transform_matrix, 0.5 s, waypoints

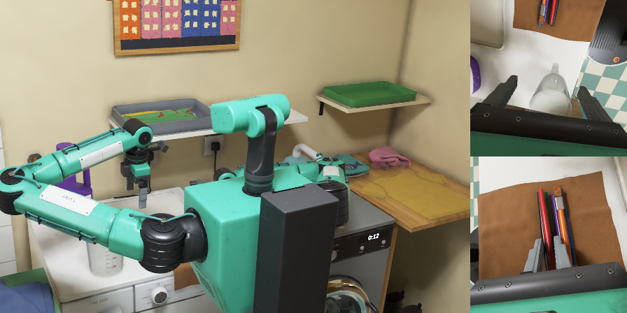R 497 -37 33, 1 55 -83, 100 0 2, 18. L 467 171 225, 10 0 -100, -100 1 -10, 101. Base. Camera -1005 691 991, 80 -47 -38, -49 -87 5
right matrix: -0.009 1.000 0.014 0.497 0.834 0.000 0.552 -0.037 0.552 0.017 -0.834 0.033; gripper: 0.018
left matrix: -0.012 -0.995 0.096 0.467 -1.000 0.012 -0.001 0.171 0.000 -0.096 -0.995 0.225; gripper: 0.101
base: 0.000 0.000 0.000

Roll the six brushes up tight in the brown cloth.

right matrix: 0.003 1.000 0.020 0.500 0.837 -0.013 0.547 -0.039 0.547 0.015 -0.837 0.044; gripper: 0.023
